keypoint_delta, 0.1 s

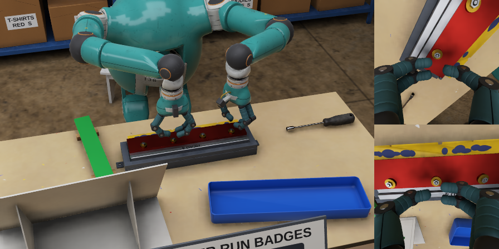R -45 938 1107, 1 100 0, 97 -1 23, 15, tips 0 -18 129, 12 14 130, -12 14 130. L 139 939 1163, 1 100 0, -69 0 72, 16, tips 0 18 129, 12 -15 130, -12 -15 130. Base. Camera 1021, 0 63 78, 100 1 0

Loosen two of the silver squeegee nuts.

R497513512504500501496500499t500502501i500501501m500501501 L497512496501500497495500503t500497499i500500501m500500501
